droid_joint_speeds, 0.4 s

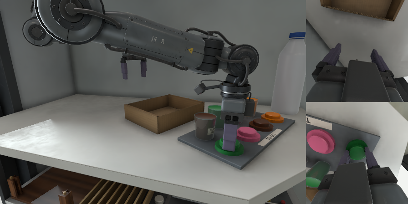R joints -23 -8 8 105 23 -80 22, 270 -289 34, 0 1 -100, -83 -56 0, 48. L joints -31 9 -11 130 14 -98 -82, 248 223 162, 0 0 -100, -99 -13 0, 94. Torso joints 756. Base. Camera -125 -553 265, 50 82 -27, 85 -52 -3

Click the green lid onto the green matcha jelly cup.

[-0.12, 0.25, -0.23, 0.41, 0.08, -0.35, 0.07, 0.52, 0.00, 0.00, 0.00, 0.00, 0.00, 0.00, 0.00, 0.00, 0.000, 0.000, 0.000, 0.000]
